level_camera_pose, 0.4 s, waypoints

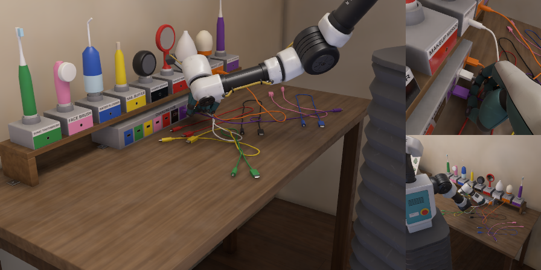R -33 508 1413, -32 92 23, 58 0 81, 0, tips 18 37 106, 21 52 109, 7 44 69, -10 40 61, -21 40 55. Base. Camera 533, 0 38 93, 100 1 0
R492627603468592523558500581000t500500500i500500500m500500500r500500500l500500500 B500500500

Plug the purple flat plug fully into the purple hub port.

R490626604468592523558500582000t500510495i500490493m500500495r500501496l500501497
